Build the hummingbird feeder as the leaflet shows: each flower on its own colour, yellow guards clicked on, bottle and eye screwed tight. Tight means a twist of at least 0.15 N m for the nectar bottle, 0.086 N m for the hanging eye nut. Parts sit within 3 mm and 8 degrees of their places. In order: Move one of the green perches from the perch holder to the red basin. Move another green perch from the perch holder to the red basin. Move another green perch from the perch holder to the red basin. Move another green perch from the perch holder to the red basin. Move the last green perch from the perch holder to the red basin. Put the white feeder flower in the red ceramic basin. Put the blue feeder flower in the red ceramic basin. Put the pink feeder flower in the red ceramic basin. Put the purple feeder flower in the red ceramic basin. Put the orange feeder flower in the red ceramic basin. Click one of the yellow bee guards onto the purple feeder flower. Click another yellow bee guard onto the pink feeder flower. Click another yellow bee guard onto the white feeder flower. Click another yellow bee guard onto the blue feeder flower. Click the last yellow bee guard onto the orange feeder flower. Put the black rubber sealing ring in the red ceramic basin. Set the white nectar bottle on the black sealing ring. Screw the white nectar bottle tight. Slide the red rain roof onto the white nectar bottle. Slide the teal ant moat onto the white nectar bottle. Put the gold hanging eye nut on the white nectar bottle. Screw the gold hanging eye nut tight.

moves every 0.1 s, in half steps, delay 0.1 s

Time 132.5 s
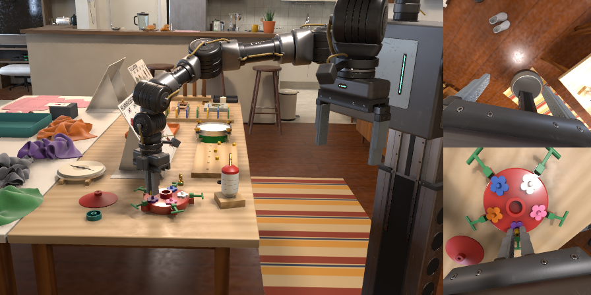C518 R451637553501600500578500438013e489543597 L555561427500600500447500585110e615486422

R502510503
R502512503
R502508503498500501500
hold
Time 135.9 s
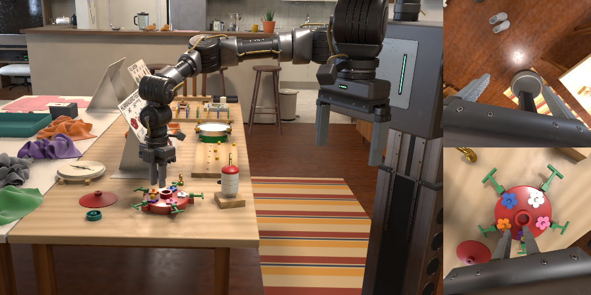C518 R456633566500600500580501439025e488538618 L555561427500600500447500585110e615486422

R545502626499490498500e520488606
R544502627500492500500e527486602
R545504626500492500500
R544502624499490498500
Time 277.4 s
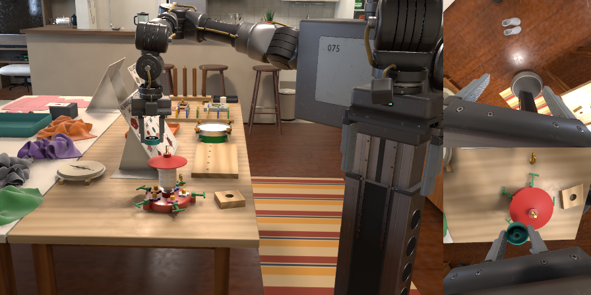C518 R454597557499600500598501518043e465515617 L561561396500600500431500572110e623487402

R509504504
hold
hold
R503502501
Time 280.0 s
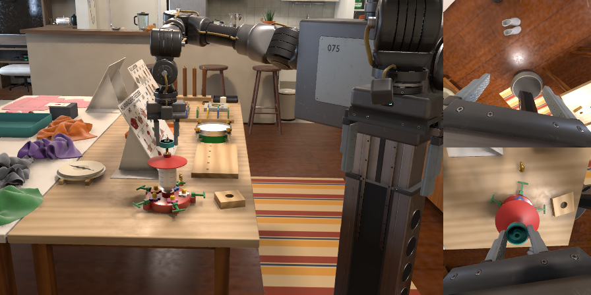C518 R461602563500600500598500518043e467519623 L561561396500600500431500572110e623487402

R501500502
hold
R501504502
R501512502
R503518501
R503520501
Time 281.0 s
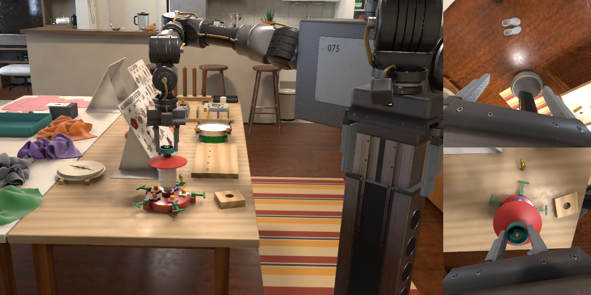C518 R461607563500600500598500518047e467521622 L561561396500600500431500572110e623487402

hold
R503500501
hold
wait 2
R501496502e493488488 L502496503
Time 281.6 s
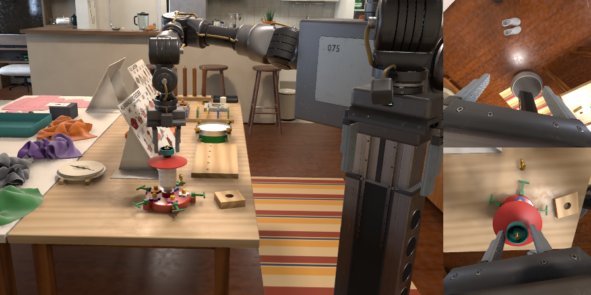C518 R461607563500600500598500518052e467521622 L561561396500600500431500572110e623487402

R501484502e495474487 L502484503e484488500
R503466501e495458487 L502468503e485472502
R504452503e496452489 L504454503e484460504
R504448503e496452489 L504448503e484456504
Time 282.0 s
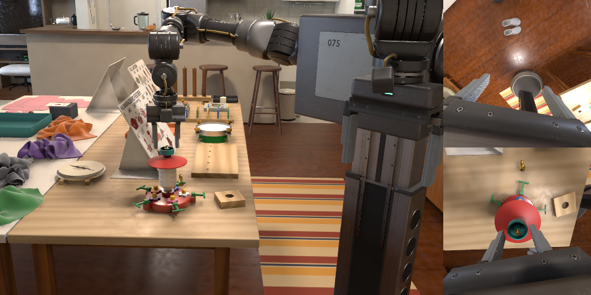C518 R461601563500600500598500518052e467515622 L561555396500600500431500572110e623481402

R502454503e493454488 L504454503e483460503
R501462502e492456486 L502462503e484464500
R501474502e491458484 L501474502e485470497
hold
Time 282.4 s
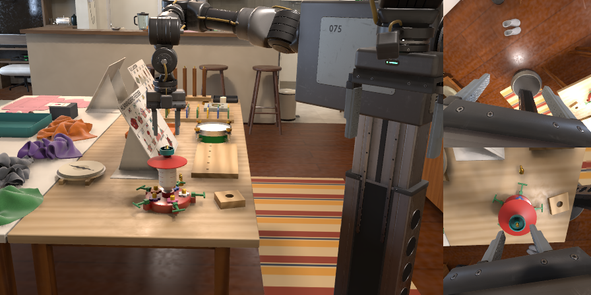C518 R461592563500600500598500518052e467506622 L561546396500600500431500572110e623472402

R503498501
hold
hold
hold
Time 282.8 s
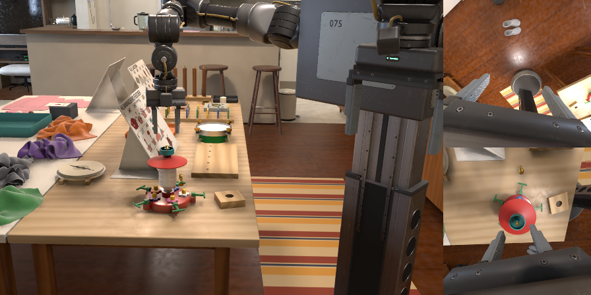C518 R461592563500600500598500518052e467505622 L561546396500600500431500572110e623472402

R495510512500500500481
R486520524500498500500
R479534540500496500500
R472546552498494501500
R468560566498492501500
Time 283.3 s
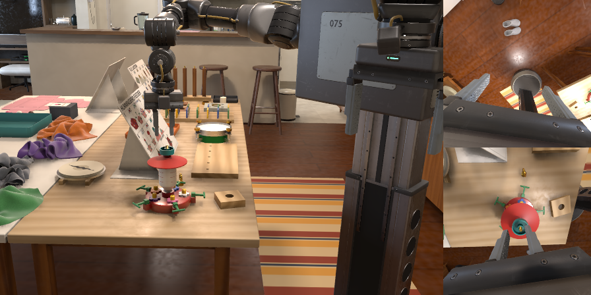C518 R458597568500600500598500520033e469510627 L561546396500600500431500572110e623472402

R468572578500490500500
R476582584500490500500
R492586585499490503500
R521586582499490503500
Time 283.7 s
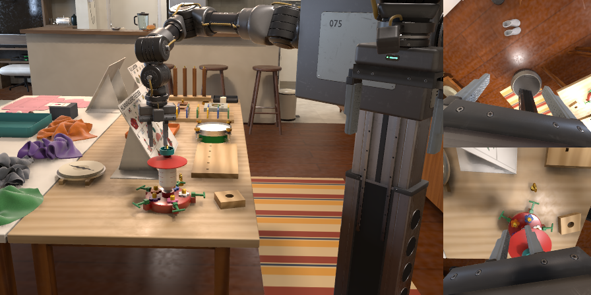C518 R452612583501600500597499526033e475517636 L560546396500600500431500572110e623472402

R548584577499490503500
R564578565498490501500 L505500504
R567574554500490500500
R551566538
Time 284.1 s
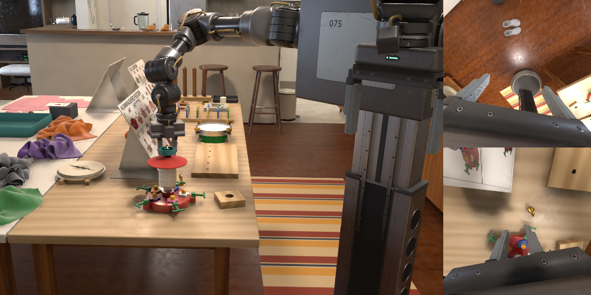C518 R461629598500600500594500533033e482521644 L561546396500600500431500572110e623472402

R535562526500496500500
R519550513
R507536505e477508472
R503520501e484508479
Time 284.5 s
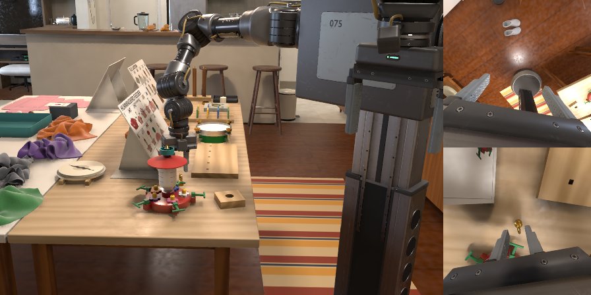C518 R467640602500600500593500536033e480522641 L561546396500600500431500572110e623472402

R503510501e489506485
Re492504486
hold
hold
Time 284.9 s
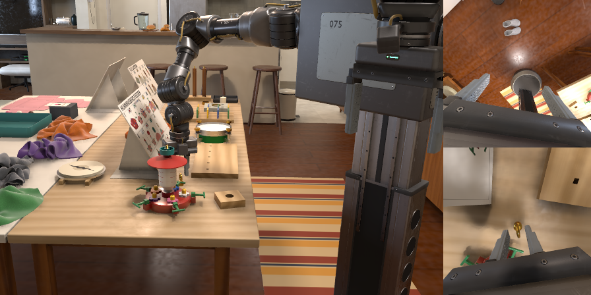C518 R467642602500600500594500535033e479523641 L561546396500600500431500572110e623472402

hold
hold
hold
R504518503500504500500
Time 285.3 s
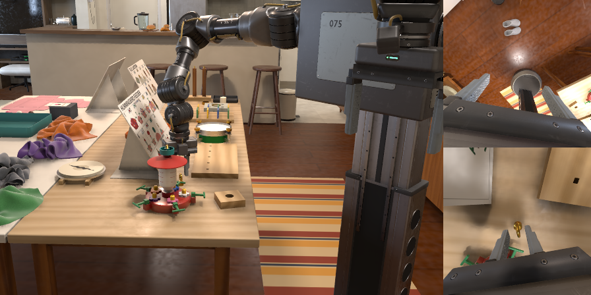C518 R467642602500600500594500535033e479523641 L561546396500600500431500572110e623472402

R505532502500508500500
R503538501
R501534502
R501522502
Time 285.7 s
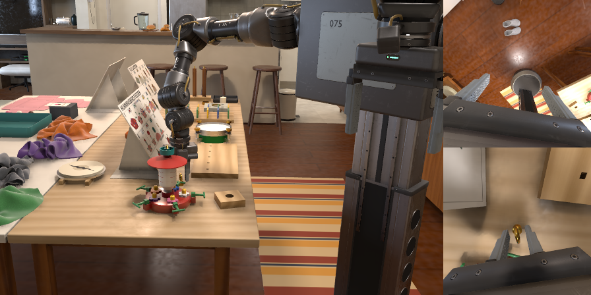C518 R467648602500600500595500532033e477525638 L561546396500600500431500572110e623472402

hold
hold
R504500503499500503467
hold
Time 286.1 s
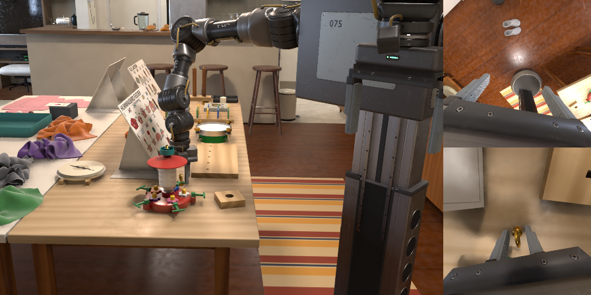C518 R468649602500600500595500532033e476526636 L561546396500600500431500572110e623472402

R501502502500500500500
R501502502
hold
hold
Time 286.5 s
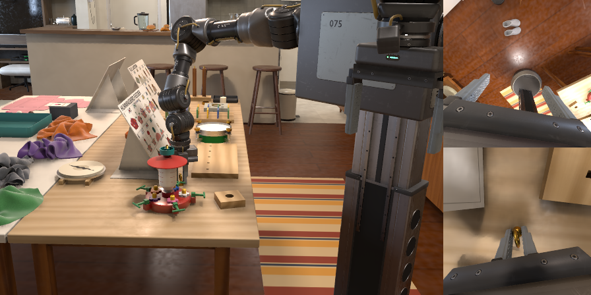C518 R468649602500600500595500532019e476526636 L561546396500600500431500572110e623472402

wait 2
R503484501500498500500
R503466501500490500500
R500450500500464500500
R500444500500438500500
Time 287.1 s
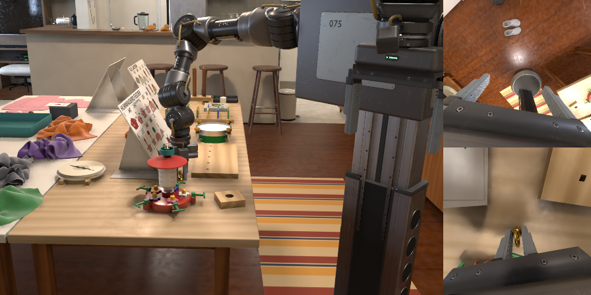C518 R468645602500600500593500537019e478525638 L560546396500600500431500572110e623472402

R500444500500424500500
R502448499500418500500
R501454497500416500500
R500454496500416500500
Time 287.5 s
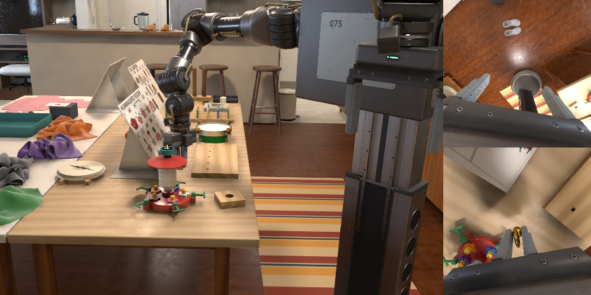C518 R467632602500600500554501584019e484520646 L561546396500600500431500572110e623472402

R500454496500416500500
R502454495500416500500
R501454493500416500500
R500454491501416502500
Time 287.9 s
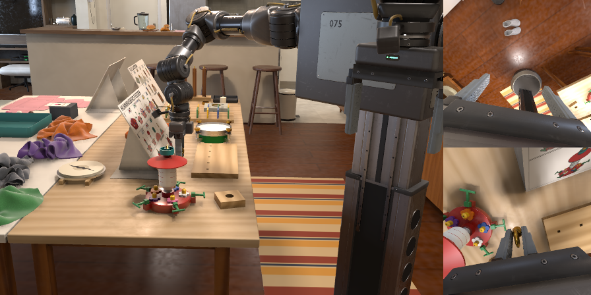C518 R467622600500600499498501600019e488518649 L561546396500600500431500572110e623472402

R499456489501416502500
R499456487500416500500
R498456485502416499500
R497458483502418499500
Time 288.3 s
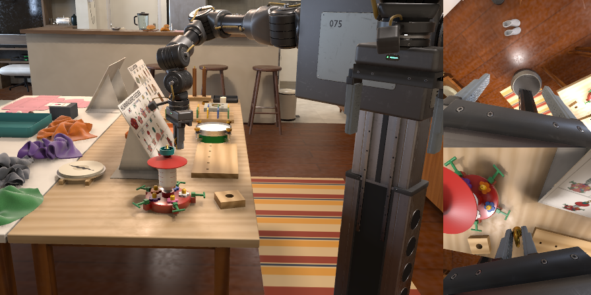C518 R467612597499600500442500582019e488517650 L561546396500600500431500572110e623472402

R495458480500416500500
R496460477500416500500
R496464472500416500500
R496466468500416500500
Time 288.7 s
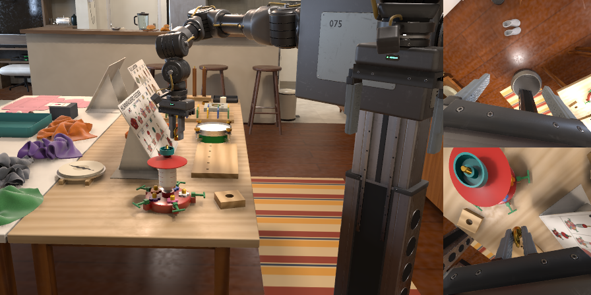C518 R466604592500600500406500535019e486517648 L561546396500600500431500572110e623472402

R494470464500418500500
R493476463500418500500
R493484463500424500500
R494488464500430500500
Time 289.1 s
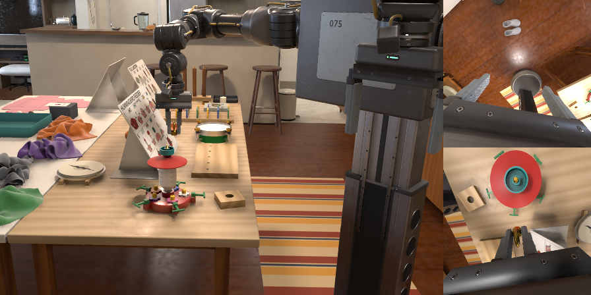C518 R464599585500600499402500479019e481517643 L561546396500600500431500572110e623472402

R495492462500430500500e458496450 Le485502502
R493496458501424502500e456492447
R489496451501418502500
R491500448502420499500
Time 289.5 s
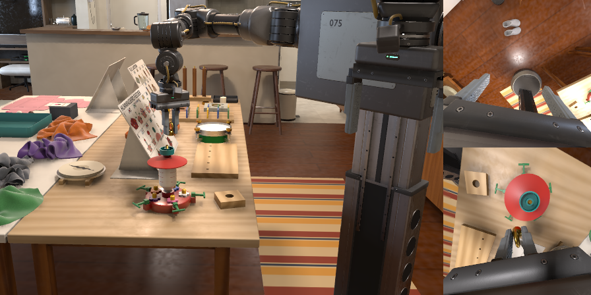C518 R462597577499600500422499437019e476516637 L561546396500600500431500572110e623471402

R491500448500438500500
R493502456498464501500e464488444 Le485504502
R496502472e477486458
R499502489e484488472 Le485502502
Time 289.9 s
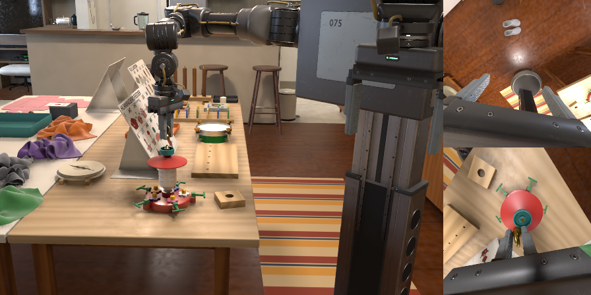C518 R460597567499600500450500413019e468514626 L561546396500600500431500572110e623471402

R503504501500500500500e491492480
hold
hold
hold
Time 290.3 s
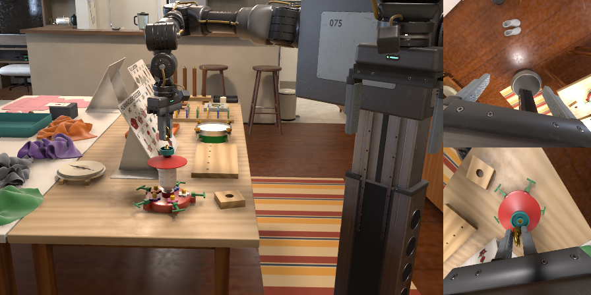C518 R460598566500600500451500413019e468513626 L561546396500600500431500572110e623471402

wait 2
R505502493
R509506483
R510510481
R508512486
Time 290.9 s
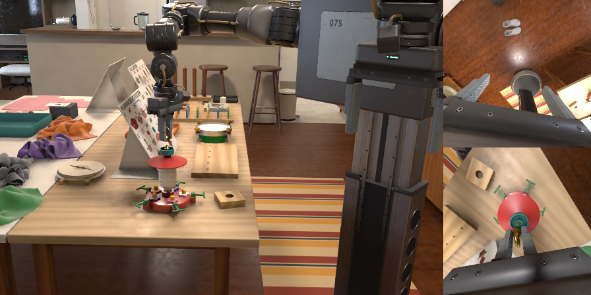C518 R461598564500600500450500413019e467513623 L561546396500600500431500572110e623471402

R505512493
R502510499
R502510503
R502512503
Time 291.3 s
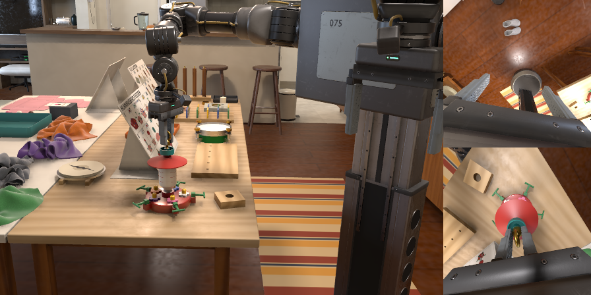C518 R461600563499600500450500413019e466514622 L561546396500600500431500572110e623471402

hold
R503504501
hold
hold
